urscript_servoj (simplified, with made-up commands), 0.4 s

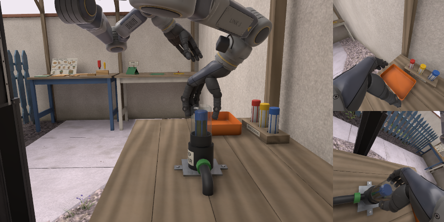R joints 10 80 -94 56 119 -89 -104, 457 -2 1004, 0 0 -100, -84 54 0, 60, tips 16 9 125, 20 85 126, 4 84 126, -12 80 122, -27 83 109. L joints 73 74 -78 125 38 -97 113, 469 318 1145, 43 -21 -88, -43 -90 1, 96, tips 15 12 123, 21 -106 124, 4 -106 125, -13 -107 122, -28 -104 102. Torso joints 689. Base. Camera 371 -661 1156, -1 98 -22, 100 0 -2
right: servoj([0.1756, 1.3895, -1.6327, 0.9730, 2.0840, -1.5591, -1.8139])
right: rq_move(96)
right: set_thumb([0.016, 0.009, 0.125])
right: set_index([0.020, 0.085, 0.126])
right: set_middle([0.004, 0.084, 0.126])
right: set_ring([-0.012, 0.080, 0.122])
right: set_little([-0.027, 0.083, 0.109])
left: servoj([1.2708, 1.2840, -1.3583, 2.1821, 0.6576, -1.6985, 1.9722])
left: rq_move(0)
left: set_thumb([0.015, 0.012, 0.123])
left: set_index([0.021, -0.106, 0.124])
left: set_middle([0.004, -0.106, 0.125])
left: set_ring([-0.013, -0.107, 0.122])
left: set_little([-0.028, -0.104, 0.102])
set_torso([0.689])
set_base([0.000, 0.000, 0.0000])

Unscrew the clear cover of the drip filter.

right: servoj([0.4798, 1.4015, -1.7255, 1.4016, 1.9789, -0.9899, -1.0316])
right: rq_move(98)
right: set_index([0.021, 0.084, 0.126])
right: set_ring([-0.012, 0.083, 0.122])
right: set_little([-0.027, 0.086, 0.109])
left: servoj([1.2739, 1.2807, -1.3631, 2.1821, 0.6533, -1.6947, 1.9717])
set_torso([0.690])
set_base([0.000, 0.000, -0.0001])
